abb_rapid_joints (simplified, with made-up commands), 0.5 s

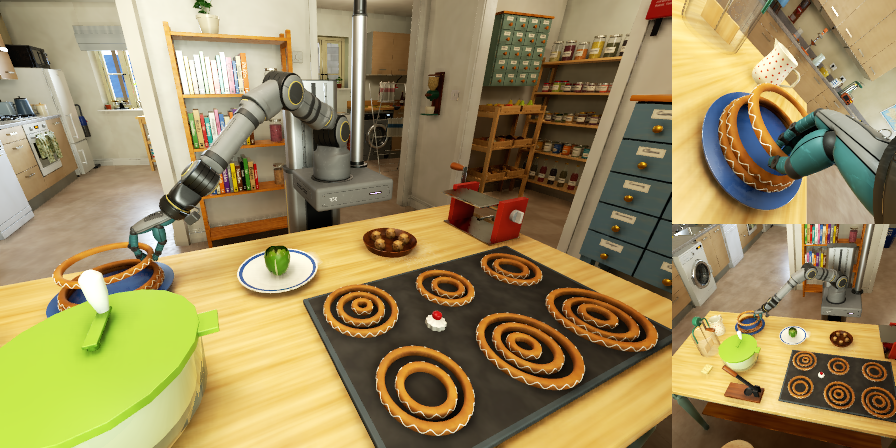R joints 53 54 -8 76 -65 24 94, 315 -556 87, -2 -18 -98, -9 -98 18, 8, tips 12 29 104, 18 49 105, 3 50 105. Torso joints 582. Base. Camera 1024 -396 433, -84 36 -41, 39 92 -1
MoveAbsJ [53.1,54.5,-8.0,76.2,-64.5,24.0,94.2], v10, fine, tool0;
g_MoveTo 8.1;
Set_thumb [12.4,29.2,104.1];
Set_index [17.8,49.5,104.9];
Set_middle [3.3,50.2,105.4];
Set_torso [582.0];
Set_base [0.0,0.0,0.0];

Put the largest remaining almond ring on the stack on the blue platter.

MoveAbsJ [53.6,55.8,-7.7,75.0,-64.1,23.8,93.9], v20, fine, tool0;
g_MoveTo 0.0;
Set_thumb [12.4,46.2,97.1];
Set_index [17.1,38.3,100.4];
Set_middle [3.7,42.7,102.3];
